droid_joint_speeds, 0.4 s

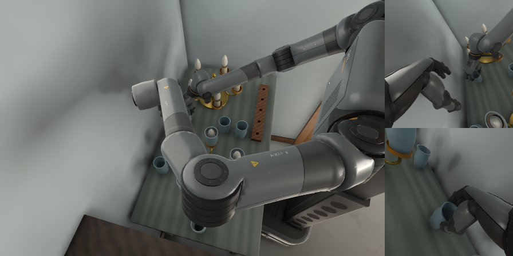R joints 40 15 -50 60 45 -41 -7, 645 -13 96, 1 -1 -100, 69 72 -1, 45, tips 17 18 123, 26 79 125, 6 79 124, -13 40 63. L joints 88 68 -94 102 102 -35 -4, 631 137 363, 0 -1 -100, -62 78 0, 76, tips 16 0 124, 28 -93 125, 6 -93 125, -13 -40 67. Torso joints 850. Base. Camera 252 499 1018, 30 -42 -86, -89 -46 -8

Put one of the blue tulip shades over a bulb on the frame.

[0.06, 0.44, 0.21, 0.74, 0.31, -0.54, -0.11, 0.69, 0.000, 0.004, 0.000, -0.001, -0.004, -0.001, 0.000, -0.005, 0.000, 0.000, 0.000, -0.007, 0.00, 0.00, 0.00, -0.01, 0.01, 0.00, -0.01, 0.21, 0.000, 0.000, 0.000, 0.000, 0.000, 0.000, 0.000, 0.000, 0.000, 0.000, 0.000, 0.000, -0.001, 0.000, 0.000, 0.000]
